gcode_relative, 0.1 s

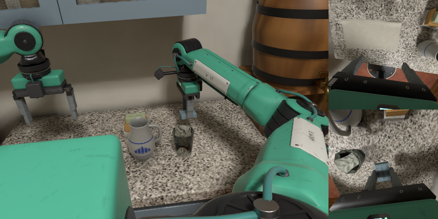R 710 -316 97, -1 0 -100, 99 10 -1, 35. L 585 77 200, 0 0 -100, 0 -100 0, 110. Camera 3 -183 527, 86 -6 -50, -10 -99 -5

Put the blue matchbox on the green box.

T1 G91 G1 X8.3 Y20.5 Z3.8 A0.0 B-0.1 C-0.9 S26.7
T2 G91 G1 X0.0 Y0.1 Z0.0
